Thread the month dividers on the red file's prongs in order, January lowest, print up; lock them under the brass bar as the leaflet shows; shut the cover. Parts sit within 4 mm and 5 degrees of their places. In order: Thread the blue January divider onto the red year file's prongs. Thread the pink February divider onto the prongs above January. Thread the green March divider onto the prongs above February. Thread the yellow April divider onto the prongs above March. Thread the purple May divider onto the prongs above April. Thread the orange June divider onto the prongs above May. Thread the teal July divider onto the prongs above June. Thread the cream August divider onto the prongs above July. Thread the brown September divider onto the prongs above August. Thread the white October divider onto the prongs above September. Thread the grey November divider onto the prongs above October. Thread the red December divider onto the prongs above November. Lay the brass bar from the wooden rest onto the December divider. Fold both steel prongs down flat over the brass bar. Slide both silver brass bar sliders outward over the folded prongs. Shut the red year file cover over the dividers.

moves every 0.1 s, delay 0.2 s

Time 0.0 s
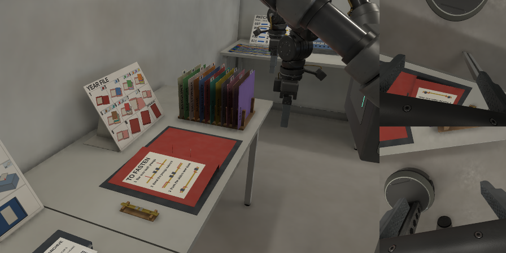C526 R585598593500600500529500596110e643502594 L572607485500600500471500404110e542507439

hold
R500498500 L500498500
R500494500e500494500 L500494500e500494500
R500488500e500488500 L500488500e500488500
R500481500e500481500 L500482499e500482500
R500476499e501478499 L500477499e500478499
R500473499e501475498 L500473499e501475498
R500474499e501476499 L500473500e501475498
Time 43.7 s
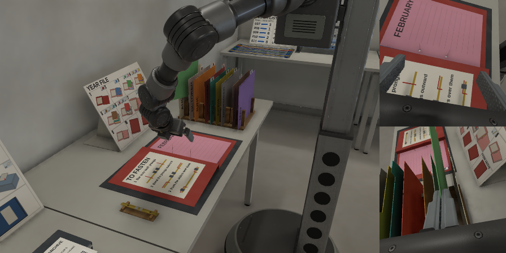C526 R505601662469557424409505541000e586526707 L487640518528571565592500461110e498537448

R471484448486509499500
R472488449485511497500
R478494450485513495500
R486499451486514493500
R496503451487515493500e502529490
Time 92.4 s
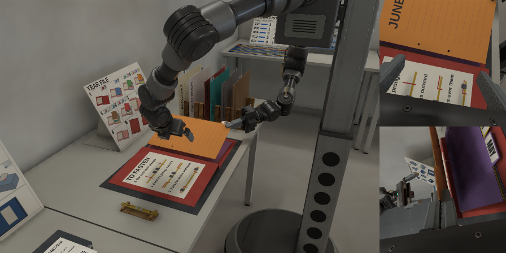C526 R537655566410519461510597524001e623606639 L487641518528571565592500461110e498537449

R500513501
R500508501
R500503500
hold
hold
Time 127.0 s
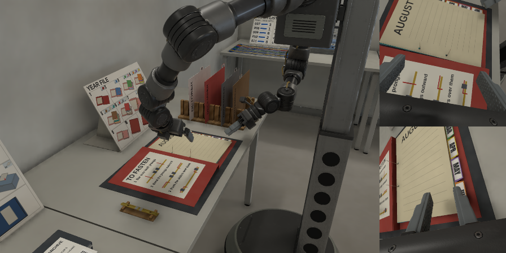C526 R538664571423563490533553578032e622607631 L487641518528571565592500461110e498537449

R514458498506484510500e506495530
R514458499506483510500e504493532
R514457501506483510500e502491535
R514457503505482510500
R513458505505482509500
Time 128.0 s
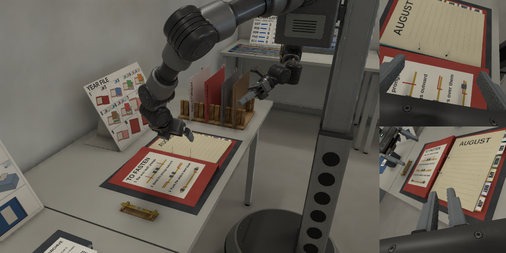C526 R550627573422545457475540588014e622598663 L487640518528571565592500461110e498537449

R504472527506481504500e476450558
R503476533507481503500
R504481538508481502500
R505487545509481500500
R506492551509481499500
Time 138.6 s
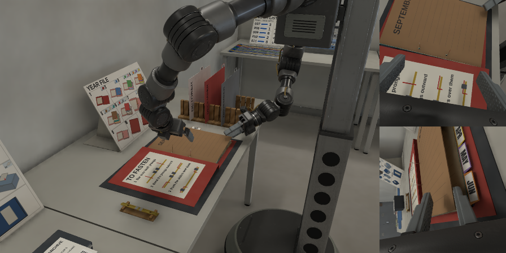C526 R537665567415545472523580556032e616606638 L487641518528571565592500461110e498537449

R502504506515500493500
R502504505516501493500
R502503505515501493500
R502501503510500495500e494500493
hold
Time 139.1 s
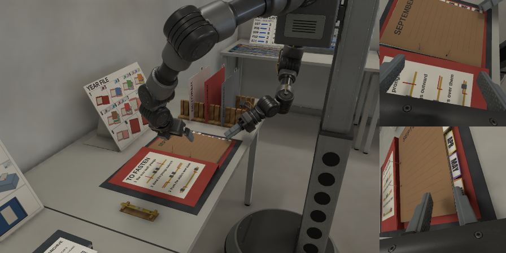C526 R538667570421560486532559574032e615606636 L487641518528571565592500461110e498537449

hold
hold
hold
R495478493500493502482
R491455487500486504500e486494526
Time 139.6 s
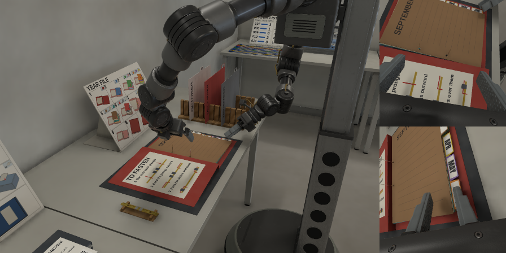C526 R538667571423563490533553578032e614606634 L487641518528571565592500461110e498537449

R489440485500481506500e480491534
R490440487500481506500e478489534
R492439489500481506500e476486534
R493439493501481506500e474483535
R495440500502481507500e473478541
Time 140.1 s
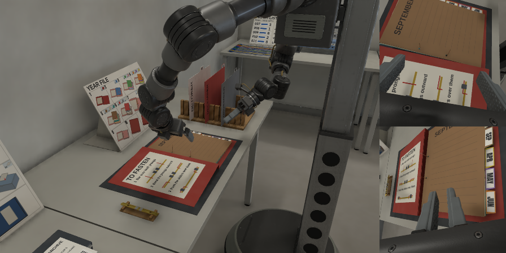C526 R535644565424557471509555583014e607603645 L487641518528571565592500461110e498537449

R495441509503480508500e471470548
R497448521505481509500e471460557
R497455532506481509500e473449564
R498464543506482509500e479439569
R498473551507483508500
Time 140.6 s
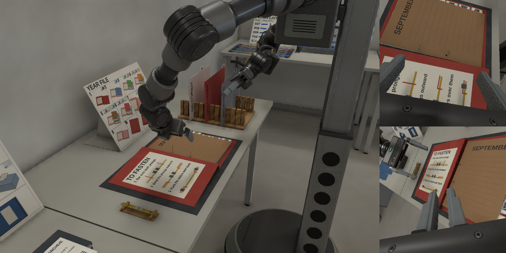C526 R532616569429550450475549584014e594591666 L487640518528571565592500461110e498537449

R497482556507484507500
R496488558508484506500
R496494559508485505500
R495499561508486504500
R494503562508487502500e520452528
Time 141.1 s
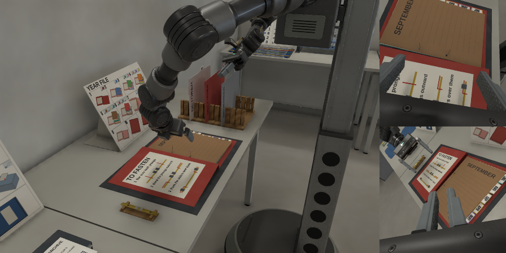C526 R530605594439548437447533578014e590560696 L487640518528571565592500461110e498537449

R494504561507488501500e517458521
R494505561507488501500e515464516
R495507561508488501500e513472511
R495507561508489501500e510474509
R496506561508489500500
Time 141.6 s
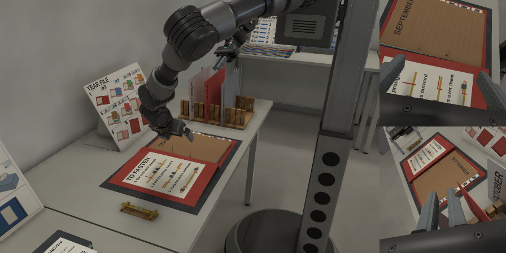C526 R527606624451554432430521568014e599538710 L487641518528571565592500461110e498538448

R496504561508489500500
R497503561508490500500
R499502560508490500500
R500502561508490499500
R500501562508490499500e486483499
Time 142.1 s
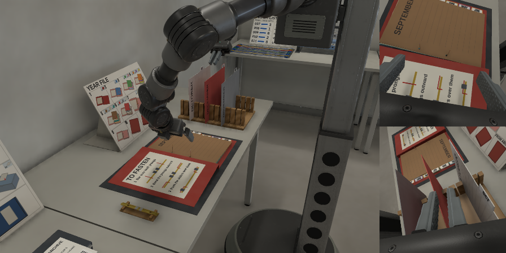C526 R525609654463563432418512556014e602528713 L487641518528571565592500461110e498537448

R501502562509490499500e482482497
R502503561509490500500e479485496
R503504558509491500500e479490495
R502503538506494499500e484497495
R500502515e492500496
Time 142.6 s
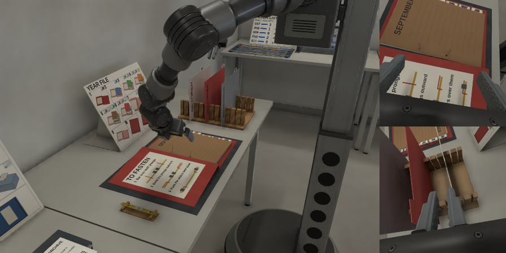C526 R525610684474572435410506542014e597520712 L487640518528571565592500461110e498537449

Re497501498
R500501499
hold
hold
R497518493
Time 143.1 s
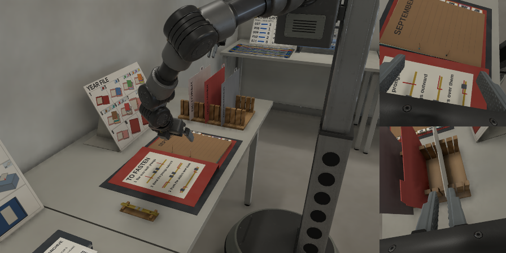C526 R525610691477574437408505539014e592519711 L487640518528571565592500461110e498537449

R495534486
R495541483
R495533487500500501500
R497519493
R500507497
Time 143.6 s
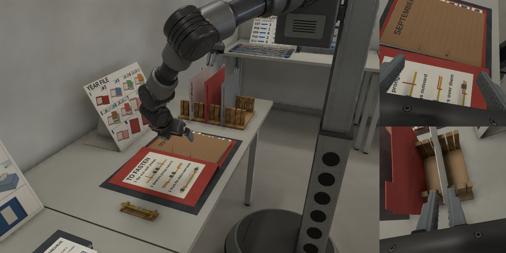C526 R524622686477574437408505539014e589526709 L487641518528571565592500461110e498537449

hold
hold
hold
R499500500500500500486
hold
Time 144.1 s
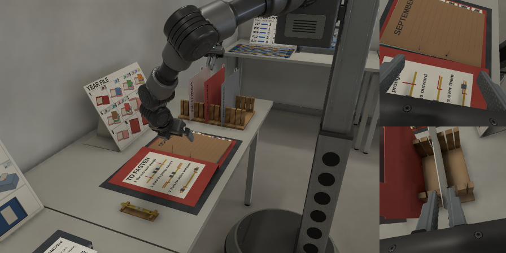C526 R524625685477574437408504539014e588530708 L487640518528571565592500461110e498537449

R500500500
hold
hold
hold
hold
hold
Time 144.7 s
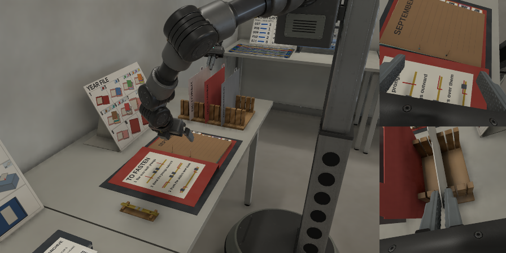C526 R523625685477574437408504539001e588530708 L487640518528571565592500461110e498537449

R498490495499500501500
R495472486498500502500
R489459474496500503500
R484458462493500504500e507486505
R480464454490500505500e501495502
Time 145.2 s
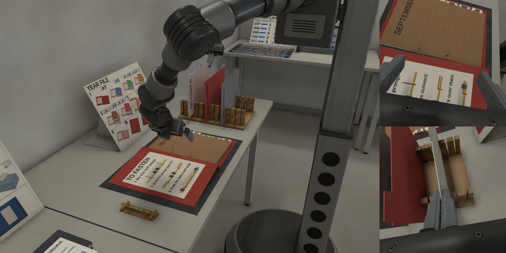C526 R522619682475573436408504539000e589528709 L487641518528571565592500461110e498537449

R477469452488501505500e500501499
R475472451488502504500
R475473451487503503500
R473476451487505502500
R472480450486508500500
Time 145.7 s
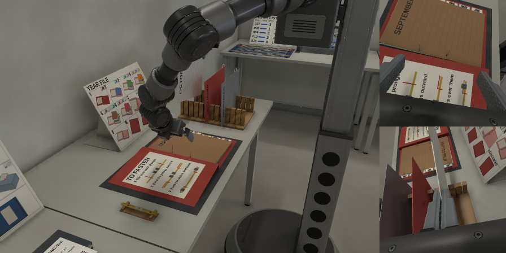C526 R512602659470559425409504540000e591525710 L487641518528571565592500461110e498537449

R470485450486511498500e488520491
R472491454486513496500
R477497458486513494500
R483502461486514493500
R490506464487515492500
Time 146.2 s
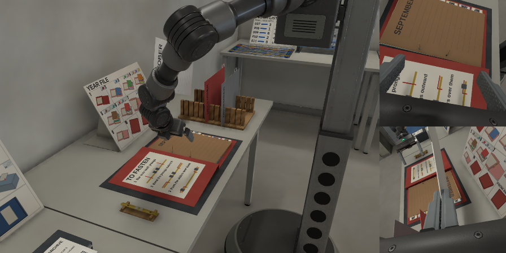C526 R498594635458543420417517553000e585534706 L487641518528571565592500461110e498537449

R497508464488515491500
R504509464488514491500
R509510463488514491500
R513511464488514490500e507527490
R517511463488514490500e507527489
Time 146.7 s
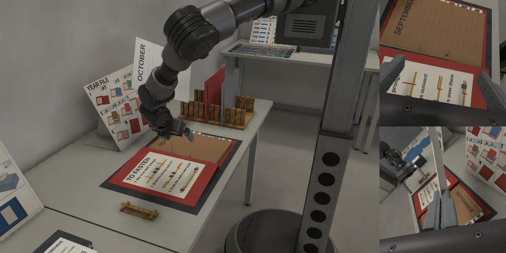C526 R496597617445534424436541565000e584548701 L487640518528571565592500461110e498537449

R519509462489514490500
R520508462489514490500
R521507461489513490500
R522507459488513490500
R522506457488513491500
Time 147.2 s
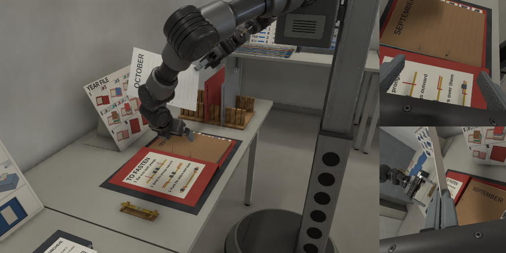C526 R505602599433531433462563568000e588562695 L487640518528571565592500461110e498537449

R521507454488514491500e509544462
R521510453487514492500e513547454
R521514454486514493500e520549446
R523523458486513495500
R524533466486512496500
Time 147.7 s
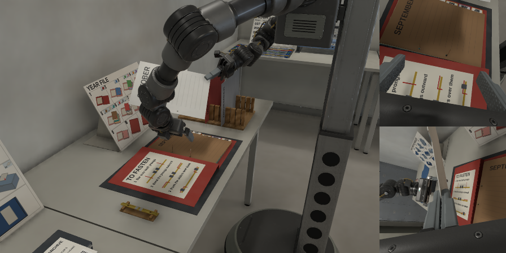C526 R515606577423530444489581558000e593582678 L487640518528571565592500461110e498537449

R525543476487511497500
R524549486488510498500e537523464
R523551495489509499500e532515472
R522553499489508499500e528511475
R522553501489508499500e527509474
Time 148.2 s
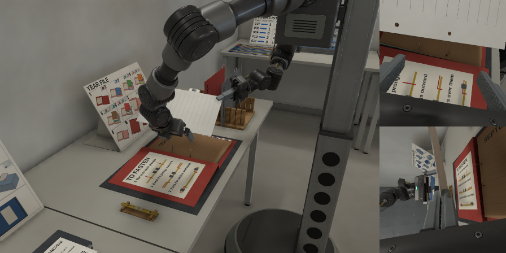C526 R527625564415524453505592539000e610601655 L487640518528571565592500461110e498537449

R522554502489507500500e524509471
R518542503492505500500
R510522502496503500500
hold
hold
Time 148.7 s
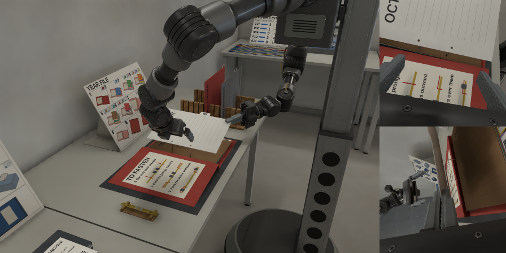C526 R537649565410518460509597523000e623605642 L487640518528571565592500461110e498537449

hold
hold
hold
R500503500
R499506501
R499508501
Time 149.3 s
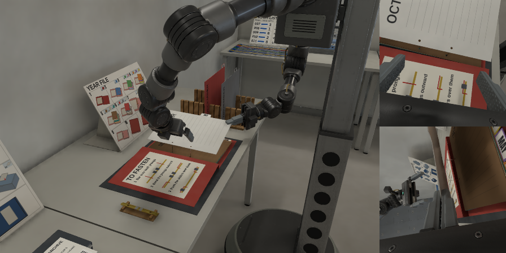C526 R537649565410518460509597523000e624605641 L487640518528571565592500461110e498537449

R500509501
R500511500
R500512500
R500512500
R500512500
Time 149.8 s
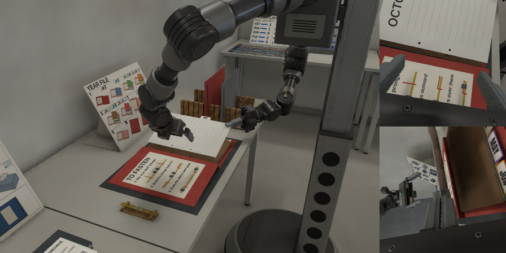C526 R537653566410518460509597523000e624606639 L487641518528571565592500461110e498537449

R500512500
R500511500
R500507500
hold
hold
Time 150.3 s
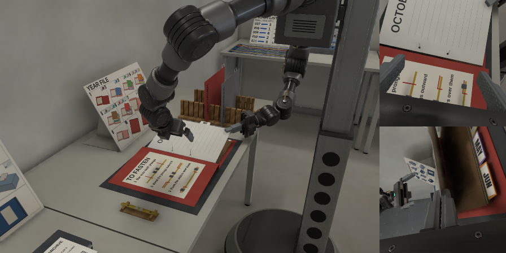C526 R536659566410518460509597522000e623607635 L487641518528571565592500461110e498537449

hold
hold
hold
R500500500500500500532
hold
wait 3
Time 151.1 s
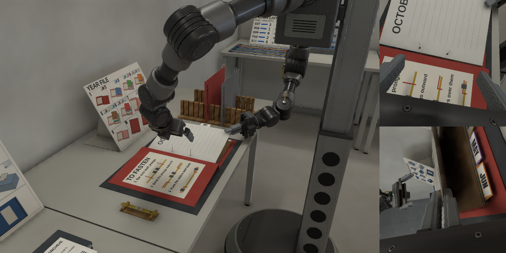C526 R536660566410518460510597523006e623607634 L487640518528571565592500461110e498537449

hold
hold
R500502499504500498500
R499505499511500495500
R499507499516500493500e493499507
R501508501518500492500
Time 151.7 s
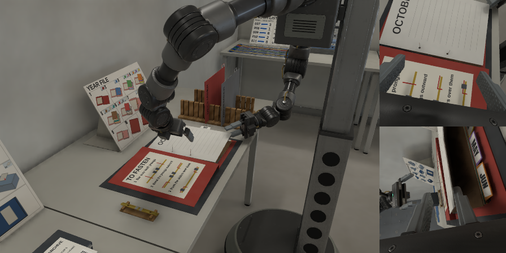C526 R536660566410519461510597524032e623607634 L487641518528571565592500461110e498537449

R502508503518500492500
R503507505518500492500
R503505506517500492500
R504504507516500492500
R503504507516500493500e495500499
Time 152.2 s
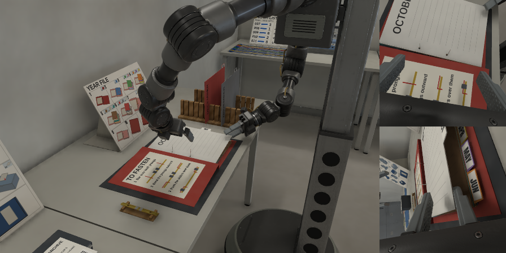C526 R537664566414541470521583551032e621606636 L487641518528571565592500461110e498537449

R502505506515500493500
R501505505515500493500
R502504505516500492500
R503502504513500494500
R502501502507500497500
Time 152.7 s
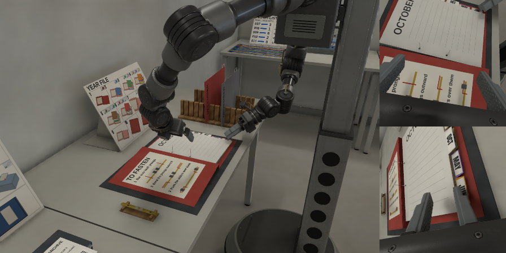C526 R538666570420557483530564571032e619607635 L487641518528571565592500461110e498537449

hold
hold
hold
R506478500501494504482
R512456500503488509500e505495532
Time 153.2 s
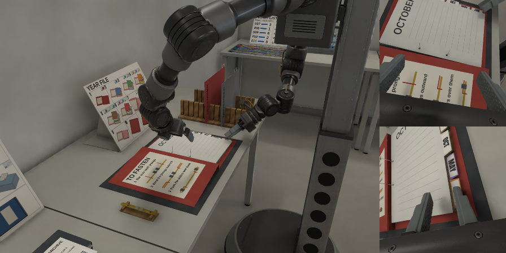C526 R539667571423563490533553578032e619607632 L487640518528571565592500461110e498537449

R516443502503484511500
R516442503503483511500
R515443505502482510500
R515443506503482510500e500485545
R513444510503482509500e495481548
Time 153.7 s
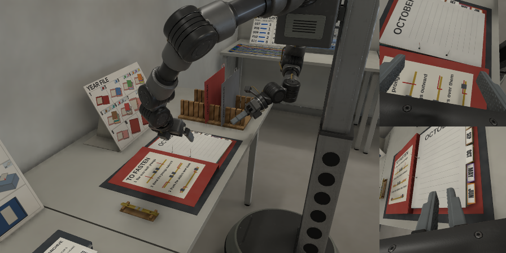C526 R544648571419554477511553584014e621604646 L487640518528571565592500461110e498537449

R511448513504482509500e492477550
R509454518504481508500
R507458522505481507500
R503464529506481506500
R501470533507481506500
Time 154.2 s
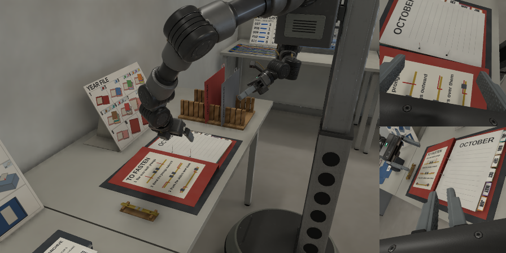C526 R550622576423545455478547585014e618595669 L487640518528571565592500461110e498537449

R500477539508481505500
R501483544508481503500
R501488550509481502500e493422551
R502493554511482502500e502425542
R504498557511483501500e511433532
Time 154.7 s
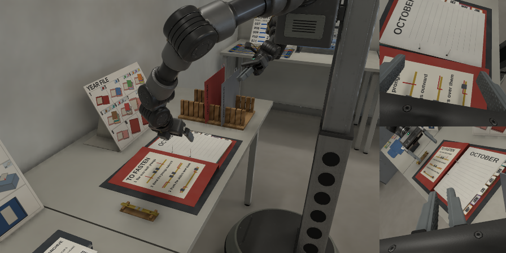C526 R551609593435545438448533579014e611568698 L487641518528571565592500461110e498537449

R505501558511484500500
R506503559511486499500
R508504560511486499500
R509504559510487499500
R509504558509488499500
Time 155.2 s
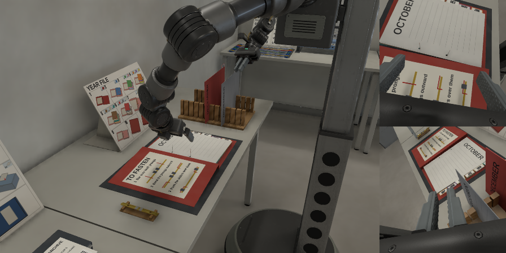C526 R552607620452555432427518566014e616537713 L487641518528571565592500461110e498537448

R510504558508489499500e515477503
R511504559508489499500
R513503559508489499500
R514502559508490499500
R515502558508490499500
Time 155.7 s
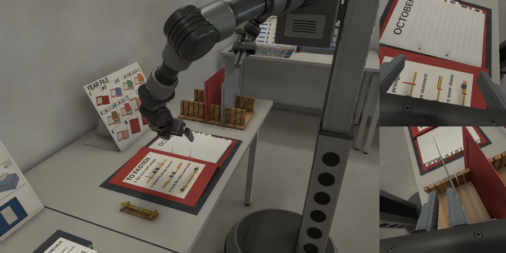C526 R556609649466565433415510552014e626524716 L487640518528571565592500461110e498537449

R515502554508491499500
R510501536505494499500
R504500516
R501500503
R500500500501500500500
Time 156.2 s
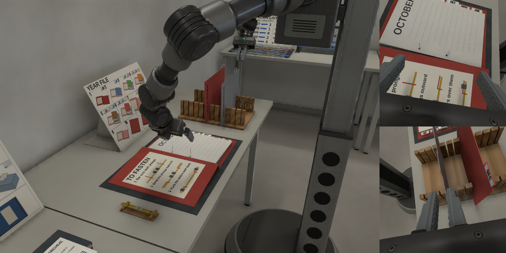C526 R563610675476574437408505540014e631520716 L487640518528571565592500461110e498537449

hold
hold
hold
R498517494
R495534487e476513501
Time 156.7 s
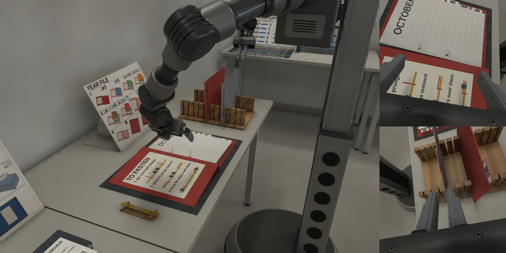C526 R563610675476574437408504540014e630519716 L487640518528571565592500461110e498537449

R495540484e474517500
R495532487
R498519493500500500500
hold
hold
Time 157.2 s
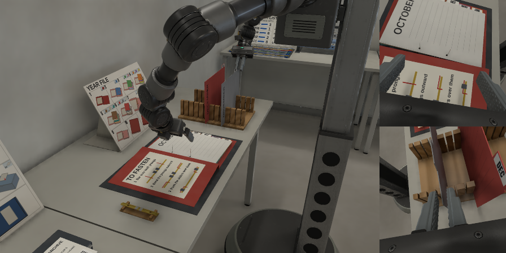C526 R561623670477574437408505539014e622525716 L487641518528571565592500461110e498537448

hold
hold
R499500500500500500486
R500500500
hold
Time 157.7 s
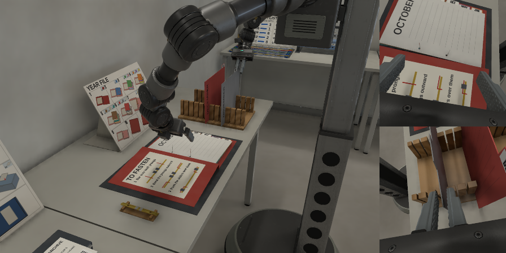C526 R561625669477574437408505539014e621526715 L487640518528571565592500461110e498537448

hold
hold
hold
R498490495
R494471486498500502500
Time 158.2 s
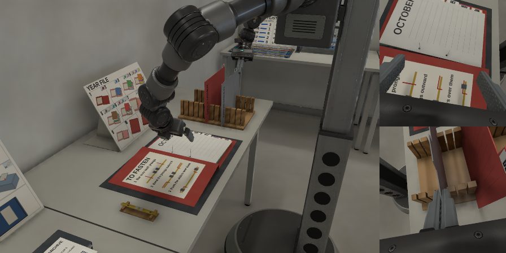C526 R561625669477574437408505539000e621526715 L487640518528571565592500461110e498537448

R488459474495500503500
R483458463491500504500
R478463456488501504500
R475467454486502504500
R472470453485504502500e482506499
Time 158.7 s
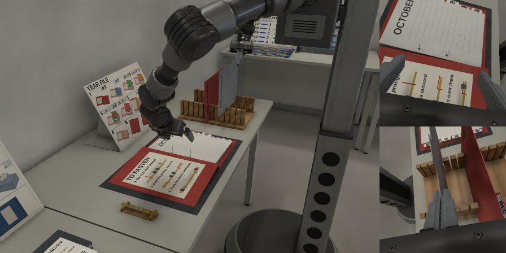C526 R556611658474568432408504539000e624523716 L487640518528571565592500461110e498537449

R471473453485506501500e478509498
R471477454485508500500e477512497
R470482453484510498500e477518496
R471487455484512497500e476522494
R473492458484513495500
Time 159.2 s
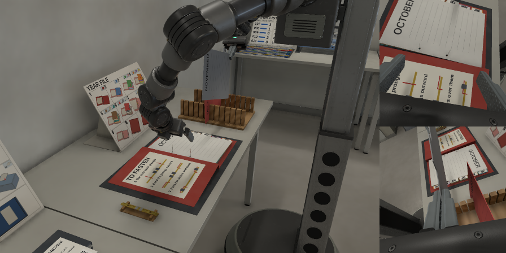C526 R542597635466549420412513546000e616526715 L487641518528571565592500461110e498537449

R478496461485513494500
R482499462485513493500
R488501463486513492500
R493502462486513492500
R497504462486513491500e488533485
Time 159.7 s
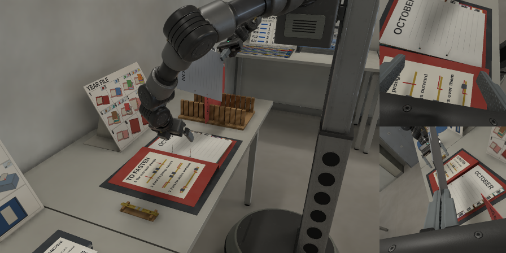C526 R531594615452533418426535557000e605538711 L487641518528571565592500461110e498537449

R500504461486513491500
R502504462487513491500
R504504462487513491500
R505505463487513491500
R506506463487513491500
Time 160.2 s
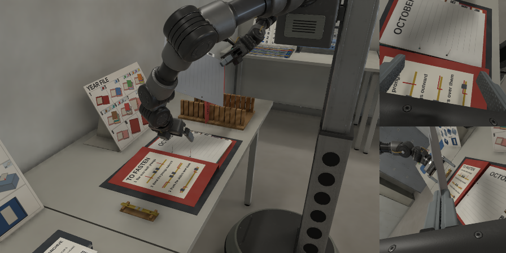C526 R531596596439524424447559561000e600555703 L487641518528571565592500461110e498537449

R506508465487513491500e502546464
R508511465487513491500e507547459
R509515467488513492500e513547455
R510521468488514492500e520547451
R509529473488513492500
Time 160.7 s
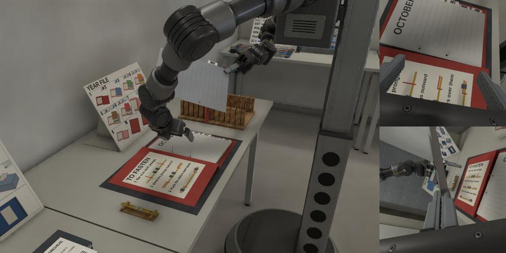C526 R534600579427519435471578555000e600577687 L487640518528571565592500461110e498537449

R508539477487513492500
R505547483487513493500
R503554488488512494500e520522461
R500556494489510494500e514516467
R498557497490509495500e511514468
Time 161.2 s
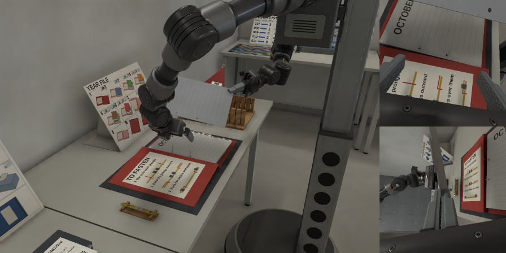C526 R538618567416518449494591541000e612597664 L487640518528571565592500461110e498537449

R498558498490509495500e511514466
R498558498490508495500e510512462
R499546499492506496500e508509468
R500525500e504504482
R501507501499502499500e501502495
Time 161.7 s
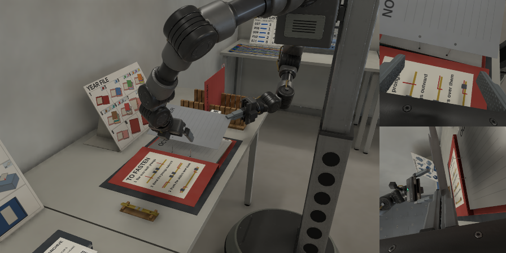C526 R537646565411517459508597524000e618604647 L487640518528571565592500461110e498537449

hold
hold
R500502500
R500506500
R500508500
